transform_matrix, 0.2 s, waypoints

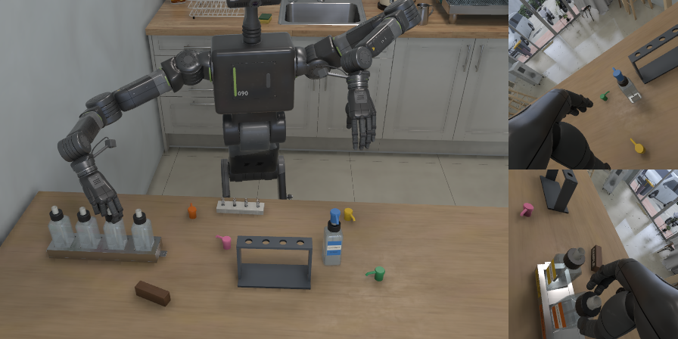R 515 -459 1027, -1 1 -100, 78 63 -1, 41, tips 15 19 124, 24 75 125, 6 75 126, -10 40 65, -22 40 58. L 407 275 1187, 0 0 -100, -100 0 0, 96, tips 15 12 123, 21 -106 124, 4 -106 125, -13 -107 122, -28 -104 102. Base. Camera 1732 -91 2014, -82 4 -57, 6 100 -2
right matrix: -0.632 0.775 -0.014 0.515 0.775 0.632 0.006 -0.459 0.014 -0.007 -1.000 1.027; gripper: 0.041; thumb: 0.015 0.019 0.124; index: 0.024 0.075 0.125; middle: 0.006 0.075 0.126; ring: -0.010 0.040 0.065; little: -0.022 0.040 0.058
left matrix: 0.001 -1.000 0.000 0.407 -1.000 -0.001 -0.001 0.275 0.001 0.000 -1.000 1.187; gripper: 0.096; thumb: 0.015 0.012 0.123; index: 0.021 -0.106 0.124; middle: 0.004 -0.106 0.125; ring: -0.013 -0.107 0.122; little: -0.028 -0.104 0.102
base: 0.000 0.000 0.000

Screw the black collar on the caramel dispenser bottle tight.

right matrix: -0.896 0.443 -0.006 0.515 0.443 0.896 -0.001 -0.458 0.005 -0.004 -1.000 1.028; ring: -0.010 0.040 0.066
left matrix: 0.001 -1.000 -0.001 0.407 -1.000 -0.001 -0.002 0.275 0.002 0.001 -1.000 1.187
